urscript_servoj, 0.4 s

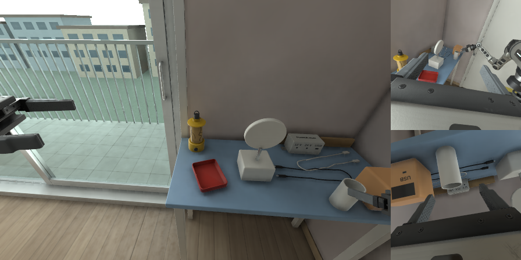R joints -11 32 33 112 -128 65 -16, 441 -462 136, 79 4 -61, -4 100 1, 94. L joints 12 38 37 119 -56 90 -32, 338 266 399, 30 -95 -7, -95 -30 1, 110. Torso joints 404. Base. Head 5 34. Camera 128 8 536, 82 7 -56, 9 -100 0
servoj([-0.1839, 0.5637, 0.5755, 1.9530, -2.2367, 1.1378, -0.2856]) # right
rq_move(37) # right
servoj([0.2108, 0.6683, 0.6520, 2.0827, -0.9774, 1.5753, -0.5607]) # left
rq_move(0) # left
set_torso([0.404])
set_base([0.000, 0.000, 0.0000])
set_head([0.0866, 0.5961])

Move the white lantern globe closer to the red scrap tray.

servoj([-0.1571, 0.5605, 0.5387, 1.9197, -2.3365, 1.1420, -0.2171]) # right
